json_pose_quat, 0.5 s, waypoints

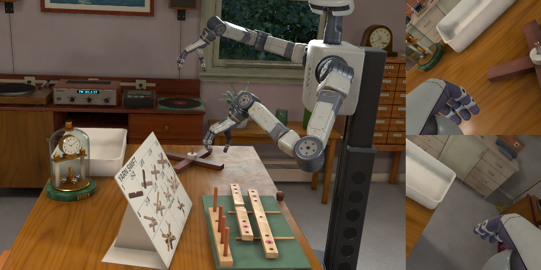R 626 -246 363, 0 0 -100, 100 0 0, 96, tips 15 -12 123, 21 106 124, 4 106 125, -13 107 122, -28 104 102. L 487 211 129, 0 0 -100, -100 -1 0, 42, tips 15 -18 125, 21 -75 126, 4 -75 125, -13 -76 122, -28 -78 109. Base. Camera 509 1983 747, 2 -95 -30, -100 -4 5
{"right": {"position": [0.626, -0.246, 0.363], "rotation": [0.001, -0.707, -0.707, -0.001], "gripper": 0.096, "thumb": [0.015, -0.012, 0.123], "index": [0.021, 0.106, 0.124], "middle": [0.004, 0.106, 0.125], "ring": [-0.013, 0.107, 0.122], "little": [-0.028, 0.104, 0.102]}, "left": {"position": [0.487, 0.211, 0.129], "rotation": [0.001, -0.711, 0.704, 0.002], "gripper": 0.042, "thumb": [0.015, -0.018, 0.125], "index": [0.021, -0.075, 0.126], "middle": [0.004, -0.075, 0.125], "ring": [-0.013, -0.076, 0.122], "little": [-0.028, -0.078, 0.109]}, "base": [0.000, 0.000, 0.000]}

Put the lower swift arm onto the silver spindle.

{"right": {"rotation": [0.000, -0.707, -0.707, 0.000]}, "left": {"position": [0.424, 0.407, 0.126], "rotation": [0.000, -0.713, 0.701, 0.002], "little": [-0.028, -0.077, 0.109]}}
